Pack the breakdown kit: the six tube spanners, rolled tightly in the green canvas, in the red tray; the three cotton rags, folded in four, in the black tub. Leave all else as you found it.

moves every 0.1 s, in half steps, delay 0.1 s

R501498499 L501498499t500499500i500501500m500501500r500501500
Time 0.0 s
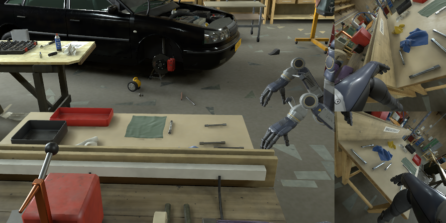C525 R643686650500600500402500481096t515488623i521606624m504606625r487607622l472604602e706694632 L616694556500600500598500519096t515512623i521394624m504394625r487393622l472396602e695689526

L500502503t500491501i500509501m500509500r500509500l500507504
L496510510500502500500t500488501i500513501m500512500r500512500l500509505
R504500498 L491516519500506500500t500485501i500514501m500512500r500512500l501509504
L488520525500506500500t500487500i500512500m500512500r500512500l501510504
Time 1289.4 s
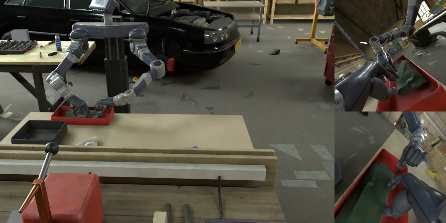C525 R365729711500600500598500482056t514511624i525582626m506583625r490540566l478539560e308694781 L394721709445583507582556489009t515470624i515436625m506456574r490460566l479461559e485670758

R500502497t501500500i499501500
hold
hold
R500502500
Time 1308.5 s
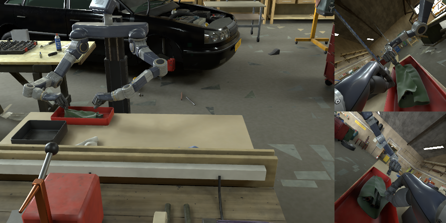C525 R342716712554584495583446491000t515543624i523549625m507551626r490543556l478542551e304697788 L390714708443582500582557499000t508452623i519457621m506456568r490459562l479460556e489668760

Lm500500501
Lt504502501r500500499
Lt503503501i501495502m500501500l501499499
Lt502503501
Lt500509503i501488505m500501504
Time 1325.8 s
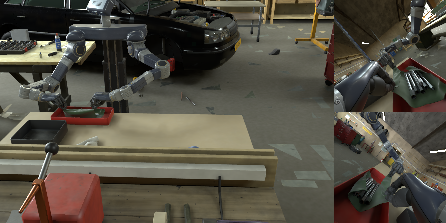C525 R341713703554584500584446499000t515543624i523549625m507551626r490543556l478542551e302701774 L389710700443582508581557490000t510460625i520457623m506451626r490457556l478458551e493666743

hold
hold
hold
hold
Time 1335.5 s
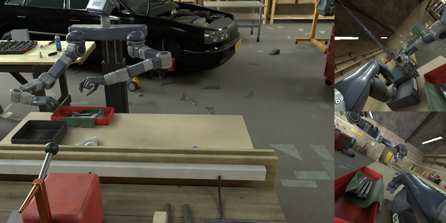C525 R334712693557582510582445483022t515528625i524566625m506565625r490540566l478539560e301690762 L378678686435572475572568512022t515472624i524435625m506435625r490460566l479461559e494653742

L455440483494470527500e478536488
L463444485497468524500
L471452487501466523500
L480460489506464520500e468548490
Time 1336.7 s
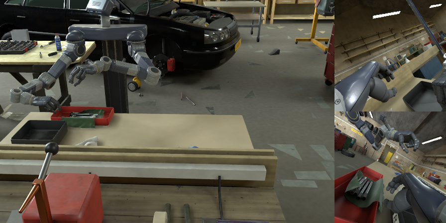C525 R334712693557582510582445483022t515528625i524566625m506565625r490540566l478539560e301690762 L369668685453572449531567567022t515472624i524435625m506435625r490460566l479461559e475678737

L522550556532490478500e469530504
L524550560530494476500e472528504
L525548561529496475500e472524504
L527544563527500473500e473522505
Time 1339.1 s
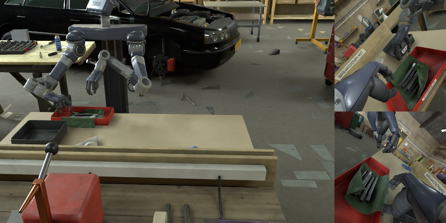C525 R348714699527596500595473487049t515515625i524579625m506579626r490540566l478539560e302698770 L384695722496600493543508590022t515472624i524435625m506435625r490460566l479461559e460693742

R536512511496502513500 L499508507500496500500
R534514510496504513500 L498508509
R536514508496504513500 L498508509499496501500
R536514508496504513500 L498508509499496501500
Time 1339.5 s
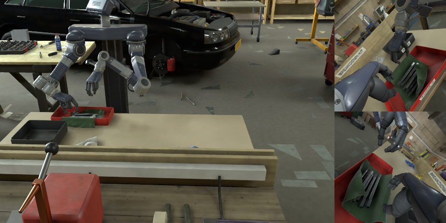C525 R355717700517598497597483485049t515515625i524579625m506579626r490540566l478539560e303699771 L383698723497600492541508591022t515472624i524435625m506435625r490460566l479461559e459694743

R536514508495504514500 L496508507500496500500
R536514508495502514500 L496508507
R533518509496502513500 L498510509500496500500
R529522507498504511500 L496510510500494500500
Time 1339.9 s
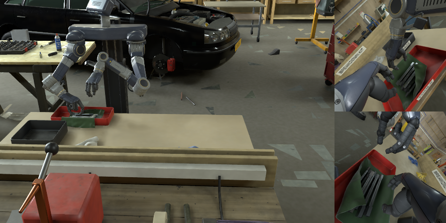C525 R362721702506600493598493483049t515515625i524579625m506579626r490540566l478539560e306701771 L382700724497600492538508592022t515472624i524435625m506435625r490460566l479461559e458695744

R521526506498502509500 L495512512500494500500
R514530505497500506500 L493516513499494499500
R509532505499500504500 L492518512499492499500
R504528504499500504500 L492516512500494500500
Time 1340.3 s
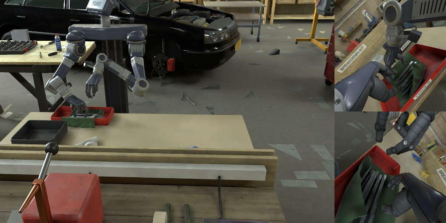C525 R366727702500600492598498482049t515515625i524579625m506579626r490540566l478539560e308703772 L381703727497600492534509594022t515472624i524435625m506435625r490460566l479461559e456696744

R503522503 L495512509500496500500
R503514503 L497506506500496500500
hold
R501500501
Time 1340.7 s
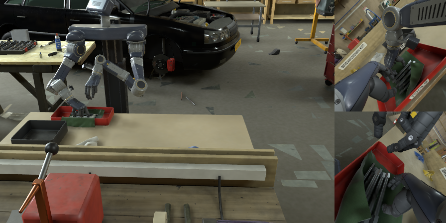C525 R366732703499600491598500482049t515515625i524579625m506579626r490540566l478539560e309704773 L379705728498600492530508595022t515472624i524435625m506435625r490460566l479461559e454697745

L501500501
hold
hold
hold
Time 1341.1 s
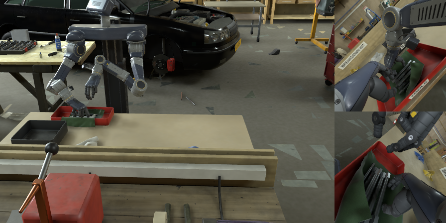C525 R366732703499600491598500482049t515515625i524579625m506579626r490540566l478539560e309704773 L380705728498600492530508595022t515472624i524435625m506435625r490460566l479461559e454697745

hold
R501500501
hold
R501502501
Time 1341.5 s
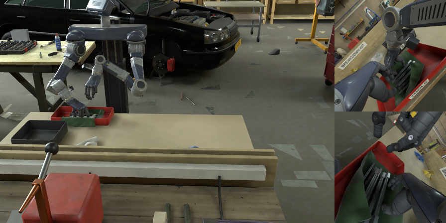C525 R366732702499600491598500482049t515515625i524579625m506579625r490540566l478539560e309704773 L380705728498600492530508595022t515472624i524435625m506435625r490460566l479461559e454697745

hold
R500502503
R500502503m500501500
R501502501r500500501
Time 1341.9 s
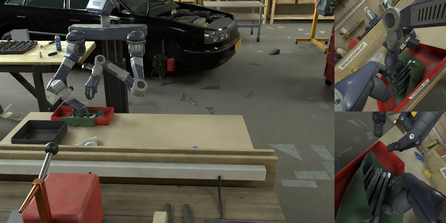C525 R366732703499600491598499482049t515515625i524579625m506579625r490540566l478539560e309705774 L380705728498600492530508595022t515472624i524435625m506435625r490460566l479461559e454697745

hold
hold
Rr500501500
hold
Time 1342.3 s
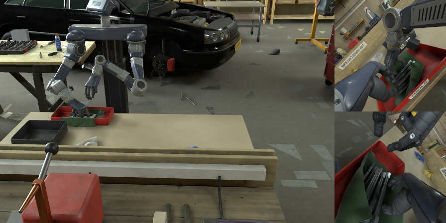C525 R366732702499600491598499482050t515515625i524579625m506579625r490540566l478539560e309705774 L379705728498600492530508595022t515472624i524435625m506435625r490460566l479461559e454697745

hold
hold
R500502503
R502500504
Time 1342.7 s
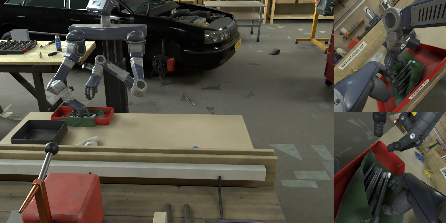C525 R366732703499600491598499482050t515515625i524579625m506579625r490540566l478539560e309705774 L380705728498600492530508595022t515472624i524435625m506435625r490460566l479461559e454697745

R502500507r499500501
R500502508
R502502510
R502500513t501499500
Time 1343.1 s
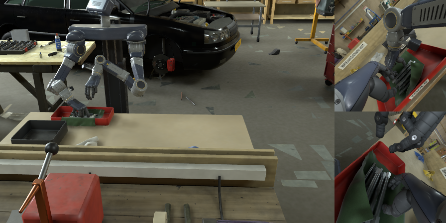C525 R366733704499600491598499482050t514515624i523579625m506580625r489540567l478539560e309705775 L380705728498600492530508595022t515472624i524435625m506435625r490460566l479461559e454697745

R502500513i501500501
R502500513r501500499
R502500515
R502502515t502499500
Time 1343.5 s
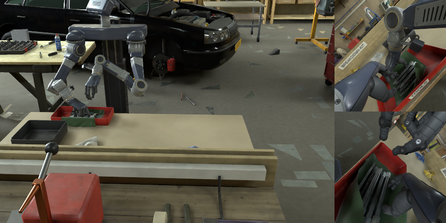C525 R367733706499600491598500482050t514514624i524579626m506580625r490540566l478539560e309707777 L380705728498600492530508595022t515472624i524435625m506435625r490460566l479461559e454697745

R501502514
R502500513
R502500513t501500500i500500499
R500500511
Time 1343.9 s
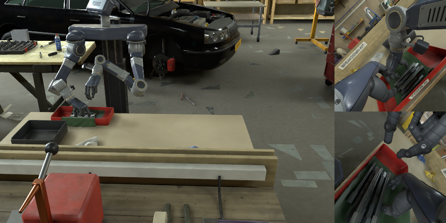C525 R367733709499600491598500482051t515514624i524579626m506580625r490540566l478539560e309708779 L380705728498600492530508595022t515472624i524435625m506435625r490460566l479461559e454697745

R502500510
R502502507
R502502507i499500500
hold
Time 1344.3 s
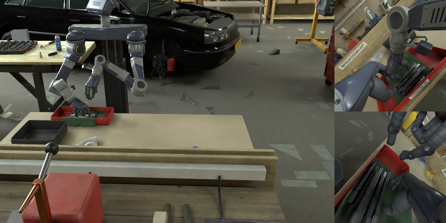C525 R367733710499600491598500482051t515514624i523579625m506580625r490540566l478539560e310709780 L380705728498600492530508595022t515472624i524435625m506435625r490460566l479461559e454697745

hold
Rt501501500
hold
Ri501500500
hold
R501504501
hold
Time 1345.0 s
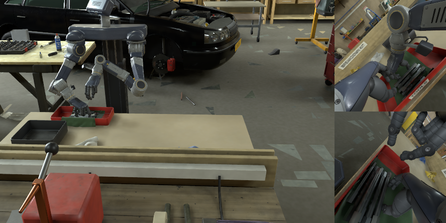C525 R367733710499600491598499482050t515514624i524579625m506580625r490540566l478539560e310709780 L380705728498600492530508595022t515472624i524435625m506435625r490460566l479461559e454697745

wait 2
R500506503
Ri501500501
R501506501
R501506499t501501500
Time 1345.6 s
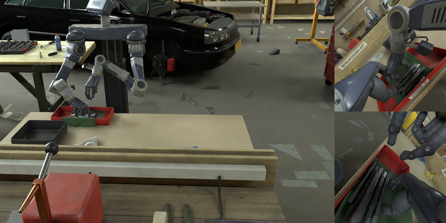C525 R367733710499600491598499482050t515514624i524579626m506580625r490540566l478539560e310709780 L380705728498600492530509595022t515472624i524435625m506435625r490460566l479461559e454697745

R500506497500500503500
R500506494i500501500
R500506492
R498506490t499500500
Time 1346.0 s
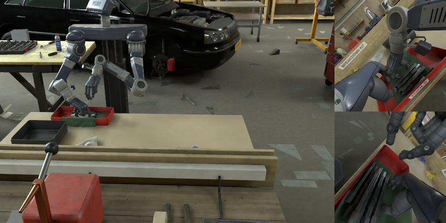C525 R367733709499600492598499482049t516515624i525578625m506580625r490540566l478539560e310708779 L380705728498600492530509595022t515472624i524435625m506435625r490460566l479461559e454697745

R497504489i499502500
R498504487
R499504486
R499504486
